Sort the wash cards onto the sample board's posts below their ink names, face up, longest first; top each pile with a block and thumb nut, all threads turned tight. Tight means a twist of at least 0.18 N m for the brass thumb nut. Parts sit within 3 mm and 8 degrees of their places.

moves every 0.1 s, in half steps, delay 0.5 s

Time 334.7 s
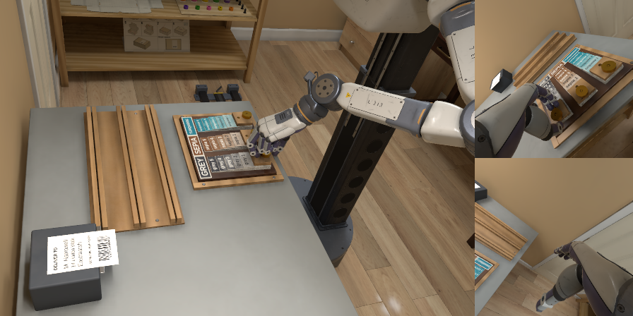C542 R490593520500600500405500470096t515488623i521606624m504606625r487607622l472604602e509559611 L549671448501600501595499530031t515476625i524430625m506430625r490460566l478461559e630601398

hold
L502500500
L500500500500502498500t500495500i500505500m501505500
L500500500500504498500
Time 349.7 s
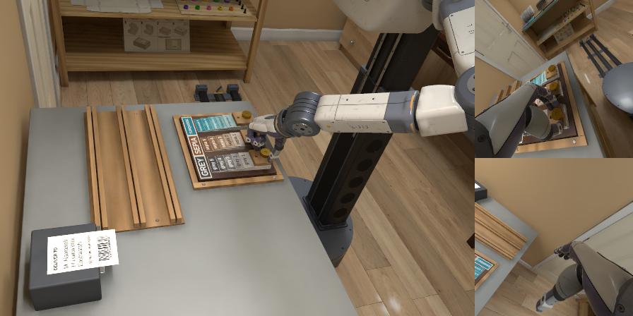C542 R490593520500600500405500470096t515488623i521606624m504606625r487607622l472604602e509559611 L549671447501600499561499421031t515476624i524430625m506430625r490460566l478461560e620579390

L498500500498428500500
L498500500498412500500
L498498502500408502500
L498498500500420502500
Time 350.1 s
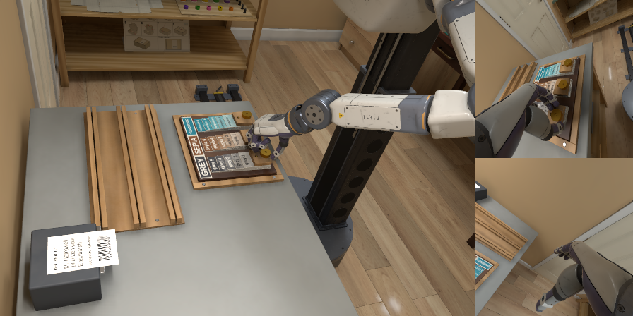C542 R490593520500600500405500470096t515488623i521606624m504606625r487607622l472604602e509559611 L549671448501600500585499447031t515476624i524430625m506430625r490460566l478461560e626583391

L498500500498444500500
L500502500498474500500
hold
hold
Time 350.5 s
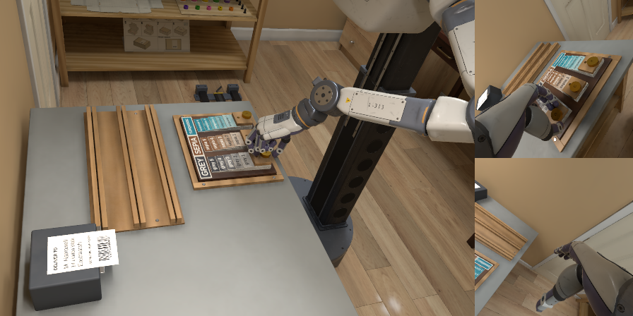C542 R490593520500600500405500470096t515488623i521606624m504606625r487607622l472604602e509559611 L549671448501600500600499505031t515476624i524430625m506430625r490460566l478461560e630595395

L500500502
Lt500495500i500504500m500504500
L500500502500502500500
L500500500500504500500t500495500i500504500m501504500
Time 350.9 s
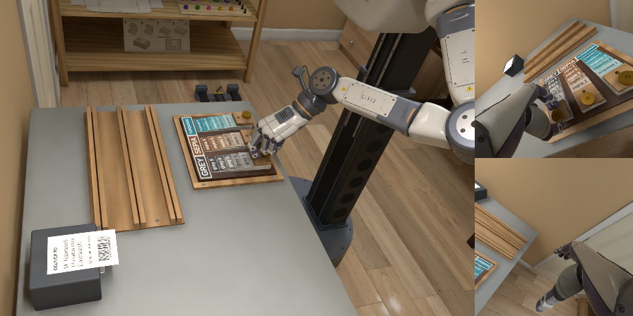C542 R490593521500600500405500470096t515488623i521606624m504606625r487607622l472604602e509559611 L549671448500600500593500537031t515476624i524430625m506430625r490460566l478461560e628601398

L500500500500506500500t499500500i500504500m501504500
L498500498500506500500i500504500m500504500
L498500498500506500500i500504500m500501500
L500500500500512500500i500504500m500499500
L502500500500524500500t501494499i500501500m500502500
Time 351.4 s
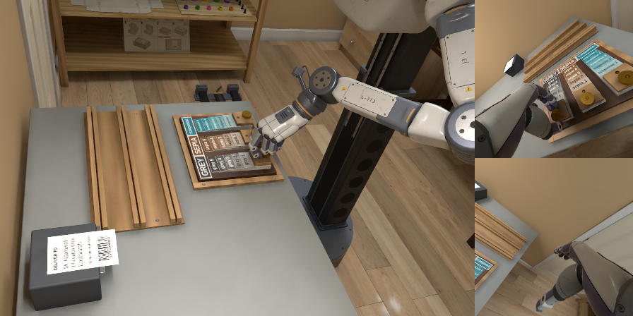C542 R490593521500600500405500470096t515488623i521606624m504606625r487607622l472604602e509559611 L549671448500600500593500536024t515473625i524434625m506433625r490460566l478461560e628601397

L502502500500544500500t502480494i499507497m499509497r500500498l500499498
L502502500500570498500t503468488i497514494m499515494r500500497l501500497
L500500500500582498500t502472489m499513494r500500497l501499497
L500500500502580500500i498515495r500500497l501499497
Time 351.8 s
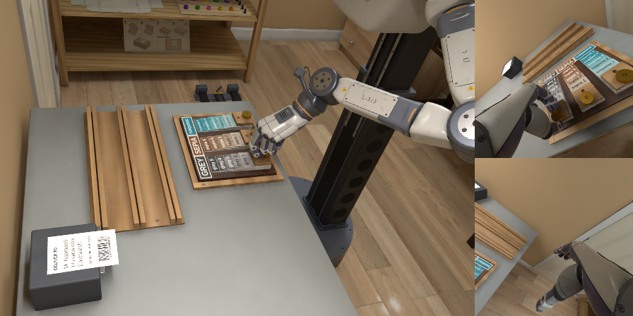C542 R490593520500600500405500470096t515488623i521606624m504606625r487607622l472604602e509559611 L549671448500600500595500533022t515474625i524437625m506436625r490460566l478461560e628600397

L500500500502574500500t502469487i498517493m500514493r500500497
L500500500502568500500t502467486i497518493m500515493r500500497l500500498e473460487
L498500500502560500500t501468486r500500497l500500498
L498500500500558500500t500476491i498513496m501511496l500500498
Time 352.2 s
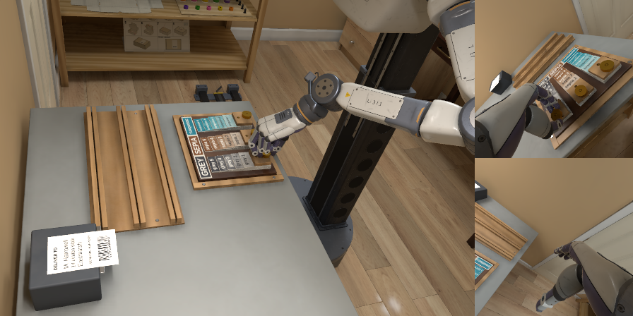C542 R490593520500600500405500470096t515488623i521606624m504606625r487607622l472604602e509559611 L549671448501600500600499502018t516470624i524437625m506438625r490460564l479461558e630593394

L498500498500558500500t500474490i498514495m501511495r500499497l500499498
L498500500500562500500t500470488i497516494m501513494l500499498
L498500500500564500500t500467486i496518493m500515493
L498498500502564500500i497518493r499499499l500499499
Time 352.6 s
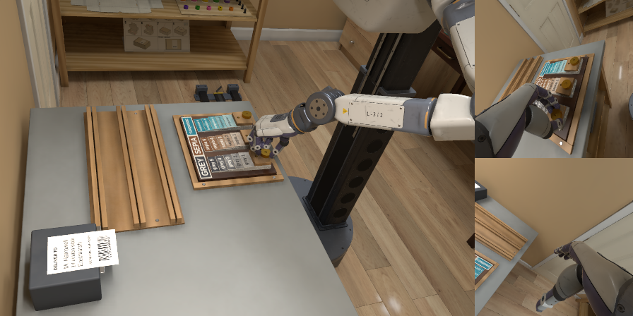C542 R490593520500600500405500470096t515488623i521606624m504606625r487607622l472604602e509559611 L549671448501600500587499450016t516470624i524438625m505438624r490460560l479460555e627584391

L498498500502564500500
L500500502500564500500r500498499
L500498502500566500500
L500498502500566498500e446512510
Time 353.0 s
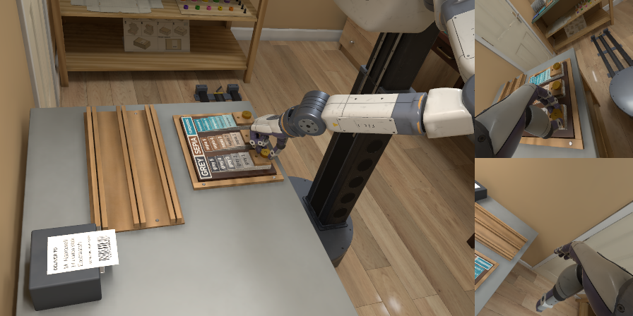C542 R490593521500600500405500470096t515488623i521606624m504606625r487607622l472604602e509559611 L549671448500600499554499416017t517470624i524438625m506438625r490459557l478459552e620582390

L500500502500566498500
L500498502498566498500t499468486
L500498502498566500500
L500500502500566500500
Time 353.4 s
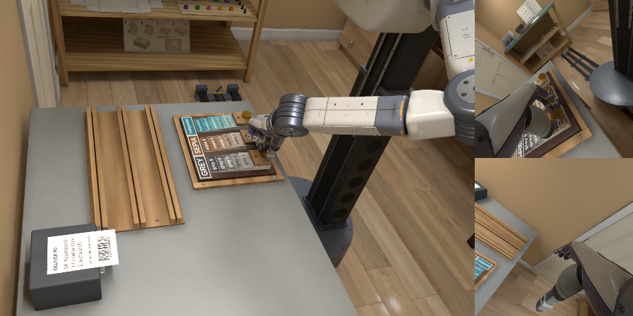C542 R490593520500600500405500470096t515488623i521606624m504606625r487607622l472604602e509559611 L549671447499600500512500401016t517470624i525438625m506438625r490458556l478458551e612585392

L502498502500566498500e445506520
L502498502498558498500
L500500502498542498500t497468486r499500500
L500498500498530500500
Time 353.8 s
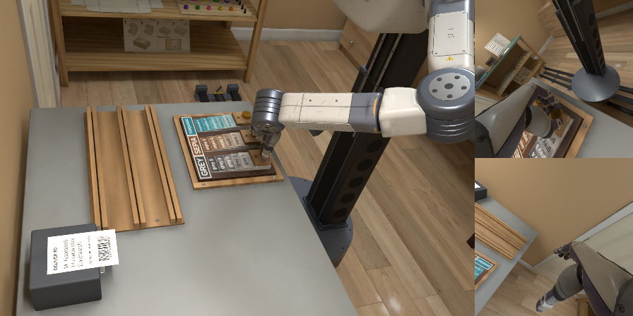C542 R490593520500600500405500470096t515488623i521606624m504606625r487607622l472604602e509559610 L549671447500600500472500404016t517469624i525438625m506438625r490457556l478458551e604587394

L502498500500524500500
L502498500500522500500t495468486m500514493
L502498500500522500500
L502498502500522500500
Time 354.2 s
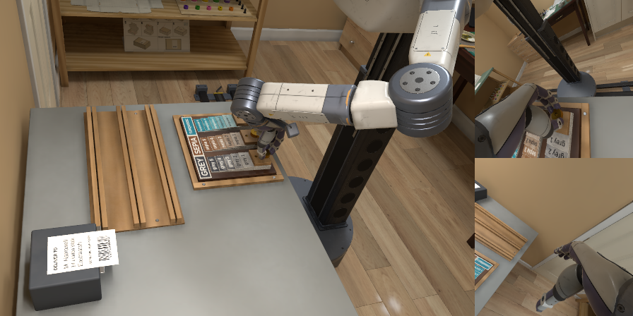C542 R490593520500600500405500470096t515488623i521606624m504606625r487607622l472604602e509559611 L549671448500600500431500428016t519470624i525438625m506439625r490457556l478458551e592589398

L502498502500522500500t494468485
L502498500500522498500
L502498500500524498500
L500498500498524500500
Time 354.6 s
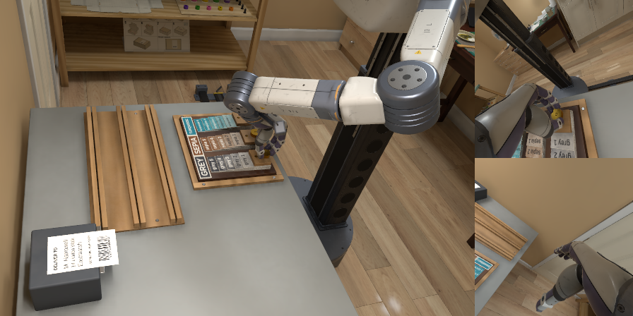C542 R490593520500600500405500470096t515488623i521606624m504606625r487607622l472604602e509559611 L549671448500600500421500439016t519470624i525438625m506439624r490457556l478458551e590589399

L500500500500492500500t493468486m500513494
hold
hold
hold
